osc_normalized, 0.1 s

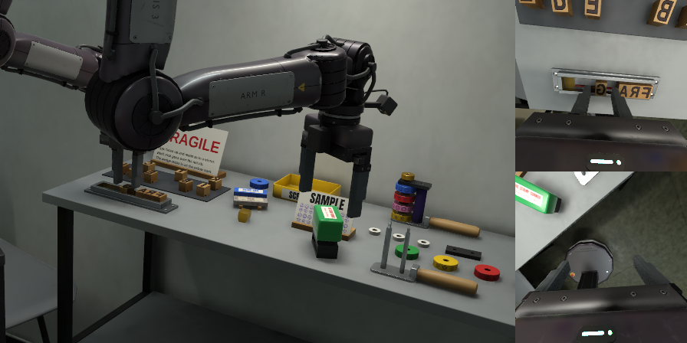R 412 -163 972, 0 0 -100, 0 -100 0, 110. L 302 353 843, 0 0 -100, 51 -86 0, 35. Base. Camera -275 -949 1329, 55 78 -30, 83 -55 9

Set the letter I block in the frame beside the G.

[-0.003, 0.000, 0.001, 0.000, 0.000, 0.000, -1.00, 0.077, -0.017, 0.020, 0.000, -0.003, 0.181, 0.37, 0.000, 0.000, 0.000]
